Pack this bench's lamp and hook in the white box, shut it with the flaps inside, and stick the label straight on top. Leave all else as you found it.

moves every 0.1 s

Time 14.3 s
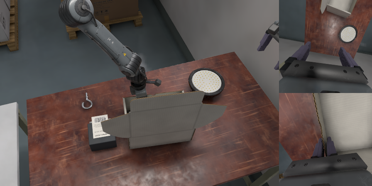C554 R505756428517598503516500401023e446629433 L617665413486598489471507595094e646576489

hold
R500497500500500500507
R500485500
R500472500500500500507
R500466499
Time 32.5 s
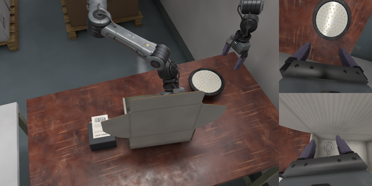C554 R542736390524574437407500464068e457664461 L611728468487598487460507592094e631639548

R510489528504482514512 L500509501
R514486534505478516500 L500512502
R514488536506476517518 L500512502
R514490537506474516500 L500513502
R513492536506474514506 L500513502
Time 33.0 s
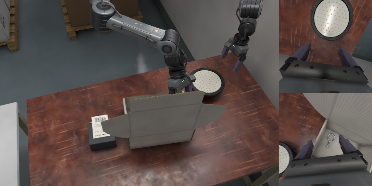C554 R549729407524586455433481428086e463654461 L611734469487598487460507592094e632642548

R512495536506473513500 L500512502
R513498536505473512500 L500512502
R513504536505473511500 L500513501
R514509537506472510500 L500513501
R513515536507472508500 L500513501
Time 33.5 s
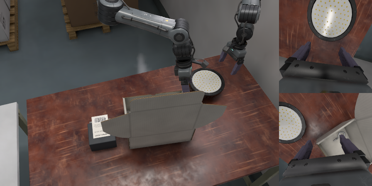C554 R556730428522595476483479404092e471649463 L611741470487598487460507592094e632645547

R513521536507472507500 L501513501
R512528535506473505500 L500511500
R511533533505474504500 L500510500
R509532527505478503500 L500509501500499500500
R507527521504484501500 L500508501
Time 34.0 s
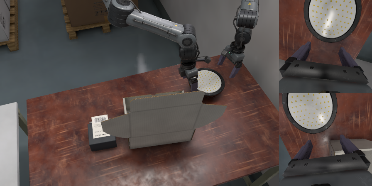C554 R562745446519598497533491406092e481655466 L611748470487598487460507591094e632649546

R504515511502491500500 L500505500
R501505503
hold
hold
R501512501 L499512500
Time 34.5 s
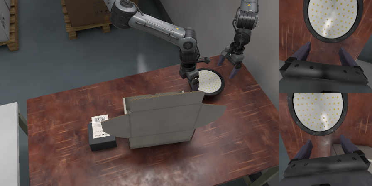C554 R563749449519598501541493409092e482657467 L611749470487598487460507591094e632649546

R503524502 L497524500
R502530503 L496529500
R503528502 L496527499
R506518502 L494518497
R508508503 L492508496
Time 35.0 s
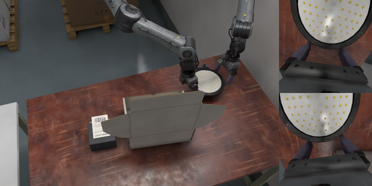C554 R565762450519598501541493409092e487665470 L609762470487598487460506591094e629657543

R506502503 L495502497
R502500501 L498501499
hold
L498500500
hold
R504500503 L496500499
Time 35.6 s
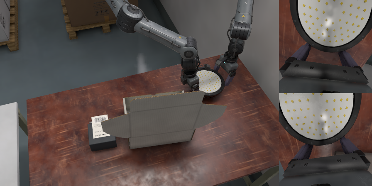C554 R566763450519598500540493409092e488665470 L608763469487598487459507591094e629657542

R507500504 L493500498
R508499505 L491499497
R510499505 L490499497
R511499506 L489499497
R511498506 L488498496
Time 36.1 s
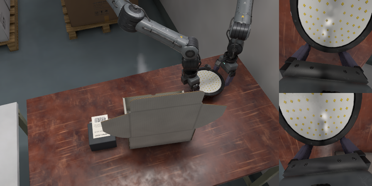C554 R566763450517599500540493409093e490665471 L608763469489599487458507591094e628657541

R511491506 L488491496
R511482506 L488482496
R512471505 L489471494
R513464504 L489464493
R513460504 L489461494
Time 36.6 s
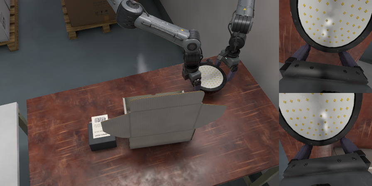C554 R566752450516599500540493409093e488660470 L608751469490599488458507591094e630652543

R512458505 L488459495
R510458505 L487458494
R508459503 L484460492
R499464499 L476466488
R488471495 L467472485
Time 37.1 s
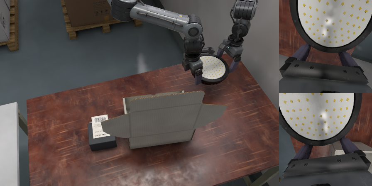C554 R563733449516599500540493409093e483648467 L604733467490599488458507591094e630642544

R479481491 L460481482
R475488489 L457488481
R474491489 L458491482
R474491488 L459492482
R472492487 L460492482
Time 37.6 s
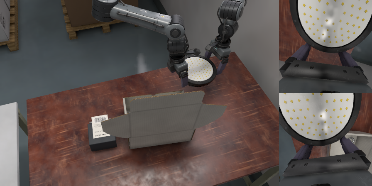C554 R544729441517599500540493409093e465645462 L586729460489599488458506591094e622641535

R473492488 L462492483
R485494493 L474494488
R499496499
hold
hold
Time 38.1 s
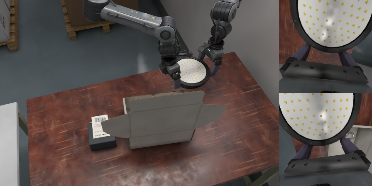C554 R538728438518598500540493409093e457644460 L579728457489599488459506591094e616641530

hold
hold
B501500499
B502499496
B502498493
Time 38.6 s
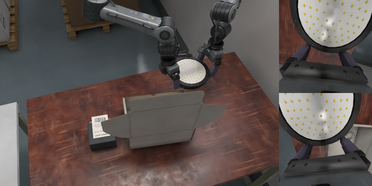C554 R536728437518598500539493408093e456644460 L578728456488599488459506591094e616641529

B503497491
B504497489
B504497487
B505497486
R505496501 B505496485
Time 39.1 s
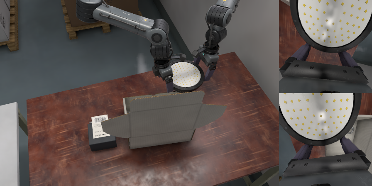C554 R529728433517598499535493407093e450644460 L571728449488599489464506593094e613641521

B505495484
B505495483
B505496484
B505496485
B505497486
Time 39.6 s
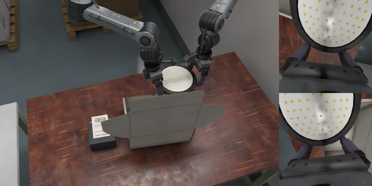C554 R519728428517598498529493405093e442644460 L562728442487599489469506595094e608641511

B504497487
B504497489
B503498491
B502498494
B501499496
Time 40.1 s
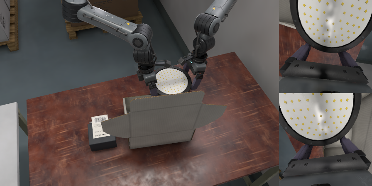C554 R513728425517598497526493404093e437644460 L557728437487599490473506596094e605641505

hold
B501500498
B502499495
B503497491
B503496488
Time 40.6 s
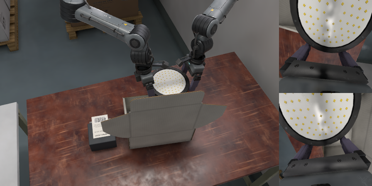C554 R510728424517598497524493403093e435644460 L555728436487599490474506596094e604641502

B504496487
B505497485
B505496484
B505496485
B505496486
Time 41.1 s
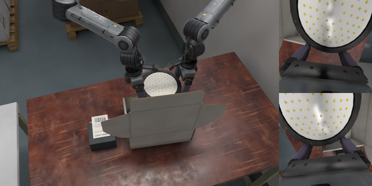C554 R499728421517598496518493402093e427644461 L544728429486599491480506598094e598641493

B505497487
B504497489
B502498492
B501499495
hold
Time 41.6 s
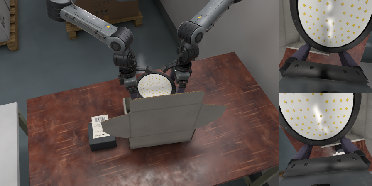C554 R494728419517598495515493401093e422644461 L539728426486599491484506598094e594641487

hold
hold
hold
hold
R508497493 L494497491
R512498483 L493498480
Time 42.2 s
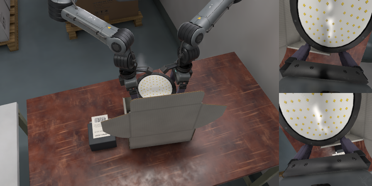C554 R494729417517599496515493401093e423644461 L539729424486599492483506598094e593641487

R514498476 L493498473
R515498474 L492497471
R516499475500499498500 L491498472
R516499476 L491499472
R516504478 L490504474
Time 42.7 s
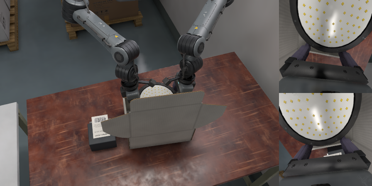C554 R496730402516599496515493401093e437645460 L541730409486599492483506598094e581643482

R515512483 L489511479
R514519490 L488519486
R514524497 L487524493
R514526501 L486526497
R514527502 L486527498
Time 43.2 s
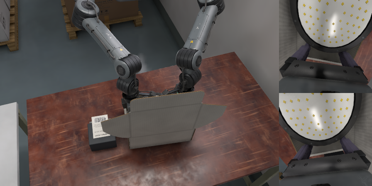C554 R497744398515599495515493401093e445653460 L542744405487599492483506598094e573651479

R514527502 L486527498
R514527502 L486527498
R514524502 L485525498
R514521503 L485522498
R514516502 L485516497
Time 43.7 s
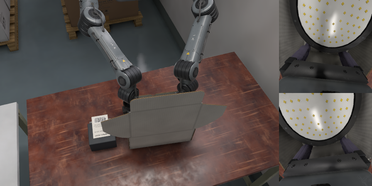C554 R496759398515599495515493401093e449663461 L541759405487599492483506598094e568661479

R514511502 L486511497
R515505502 L486505497
L486500498499502503500
hold
hold
R510497502 L489497498
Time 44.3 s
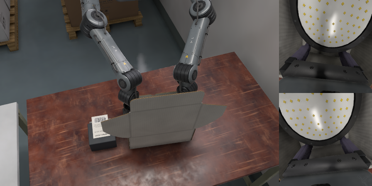C554 R497762398515599495515493401093e451666462 L542762405487599492484506598094e567664479

R507497501 L493497499
R503497500 L497497499
R500495499 L500495499
R499485499 L501485499
R498474499 L502475499
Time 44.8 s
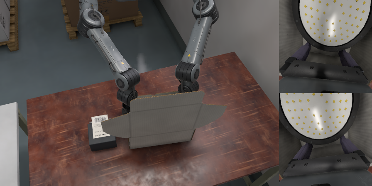C554 R496760398517598496516493401092e448664461 L542760405485598491485506599094e570662479

R499462498 L501462499
R499452498 L501451499
R499447499 L503447499
R498451500 L501452501
R499470501 L500471502
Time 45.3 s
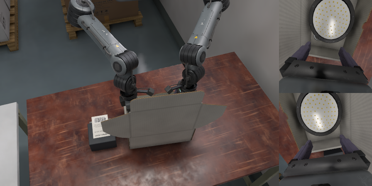C554 R496735398518598495516492402092e441649460 L543735405484598491485507599094e577647480

L500491501
hold
hold
R498493500498506496500 L502493501497494504496
R496485502496512491494 L504485503494488507491
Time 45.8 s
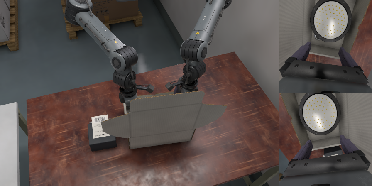C554 R495732398520598494512491401092e437647460 L543731405482598489481508598094e581645482

R494478503496514489500 L506478505492486508500
R493474502496513489486 L506474505492486509483
R490468499496513489500 L510467502493487510500
R487462497496513488476 L515462501493487511484
R484458492497513488500 L519458497494487511500
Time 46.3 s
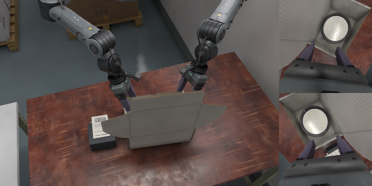C554 R491718398535592480486484402071e411645464 L547717407472592471457516589070e605642493

R482457487498512488489 L523457494495488511489
R480458481499511488500 L526458488494489511500
R477461476499511488493 L529462484494489511494
R475469470499511488500 L534470479495489511500
R473478465499511487500 L537479475496489512500
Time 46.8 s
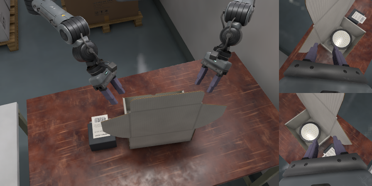C554 R480695389549581467461487409050e398643469 L561695401463580453435513575050e617640503

R473495464499510487500 L538495474496490512500
R472511465499509488500 L538511475496491511500
R476526471499507490500 L534526480496493509500
R480534477499506491500 L527533484496494508500
R484535484500505493500 L520535489497495506500
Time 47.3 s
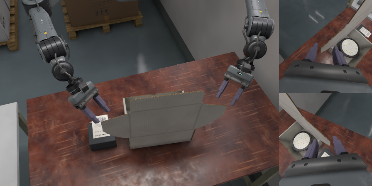C554 R465701369560567457444498418050e395653470 L583701388456567441421502561050e620651505

R488531489500504495500 L514531493498497504500
R495517494 L507518497
R499505498 L503506499500499501500
hold
hold
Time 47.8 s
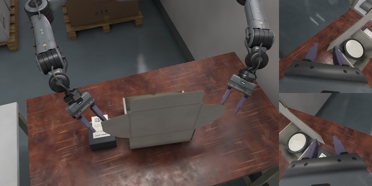C554 R462710366562564455441500420050e396658470 L587710386455564438419500559050e620656505

hold
hold
hold
R500500501
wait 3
R511500504500501500500 L487499500500499500500
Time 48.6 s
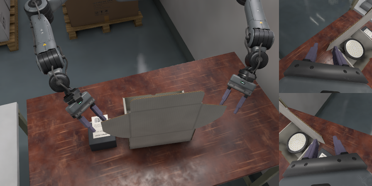C554 R462710367561565455441500420050e395658470 L587710386455565438419500559050e620656505

R522500509500503500496 L475500501500498500496
R523500514501506501500 L473501506501495499500
R518500517502509502500 L479500511502491499500
R512501521502512502500 L484500517502487499500
R510501525502514501500 L483501521502486499500
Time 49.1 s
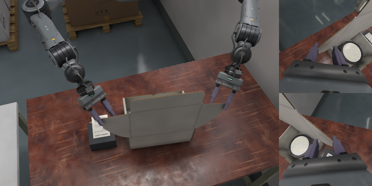C554 R469709373553567448431500428047e391659473 L577710389464566434412500548047e623657508

R513502527502515501496 L479502522503485499496
R513503525503516502500 L479503520504484499500
R515504523504516502496 L478503517504484500496
R517503521504516502500 L476503515504484500500
R519502518503516502496 L475503512504484500496
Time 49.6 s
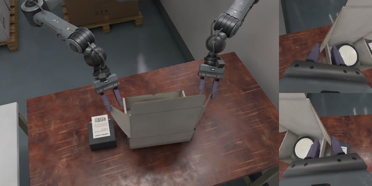C554 R476710387532571437410500456040e392659472 L566710401489570430401500515040e622656507

R521501515503516501500 L475502508504484500500e477494475
R522501512503515501496 L475502504503485500496e473493473
R522500509503514501500 L476501501503486500500
R519501506503511501496 L480502499503489500496
R515501504502508501500 L483501498502492500500
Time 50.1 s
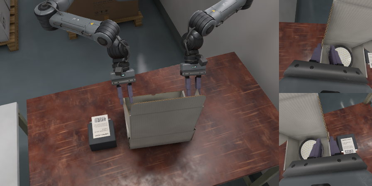C554 R487710393513574434402500481028e409658464 L554710403508574433401500488029e608654494

R509500502501504500496 L490501499501496500496
hold
R501500500500500500496 L499501500501500500496
hold
R500500500500500500496 L499500499500500500496
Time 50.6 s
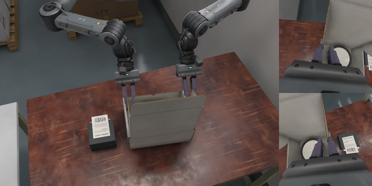C554 R490710394511574434401500484021e412658463 L551710403510575434401500484021e604654492

hold
R500500500500500500496 L500500500500500500496
hold
R500500500500500500497 L500500500500500500497
hold
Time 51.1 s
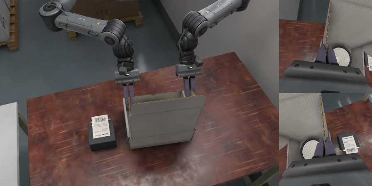C554 R490710394510574434401500485010e412658463 L551710403511575434401500484011e604653492

R500500500500500500497 L500500500500501500497
hold
R501500500500500500497 L500500500500500500497
hold
hold
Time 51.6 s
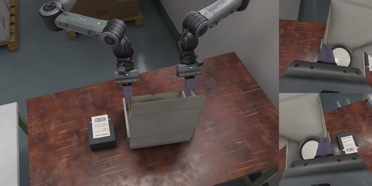C554 R489710393509574434401499486003e413657463 L552710403512575434401501483003e604653492

hold
hold
R503504505498497499506 L496504504498502501506
R502508510496497499500 L495508509496502500500
R502510514496497498500 L495511512495503500500
